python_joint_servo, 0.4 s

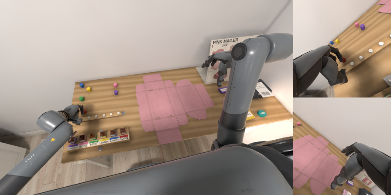R joints 6 15 24 138 25 -111 -3, 436 -382 321, 0 0 -100, 100 0 0, 96, tips 17 -13 122, 29 106 123, 6 107 125, -18 107 121. L joints -6 53 -30 115 14 -50 46, 485 289 69, 0 1 -100, -100 3 0, 13, tips 17 -26 108, 26 -67 109, 6 -44 74, -13 -40 66. Torso joints 770. Base. Camera 120 -15 712, 54 -12 -83, -21 -98 0
right.servo_j([0.109, 0.269, 0.410, 2.411, 0.440, -1.938, -0.044])
right.gripper.move(0.096)
right.move_thumb(0.017, -0.013, 0.122)
right.move_index(0.029, 0.106, 0.123)
right.move_middle(0.006, 0.107, 0.125)
right.move_ring(-0.018, 0.107, 0.121)
left.servo_j([-0.112, 0.925, -0.522, 2.000, 0.242, -0.876, 0.806])
left.gripper.move(0.013)
left.move_thumb(0.017, -0.026, 0.108)
left.move_index(0.026, -0.067, 0.109)
left.move_middle(0.006, -0.044, 0.074)
left.move_ring(-0.013, -0.040, 0.066)
torso.move(0.770)
base.move(0.000, 0.000, 0.000)

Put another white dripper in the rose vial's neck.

right.servo_j([0.109, 0.269, 0.411, 2.411, 0.441, -1.939, -0.044])
left.servo_j([-0.042, 0.852, -0.569, 1.888, 0.213, -0.850, 0.797])
left.move_thumb(0.018, -0.026, 0.108)
left.move_index(0.025, -0.067, 0.109)
left.move_middle(0.006, -0.043, 0.074)
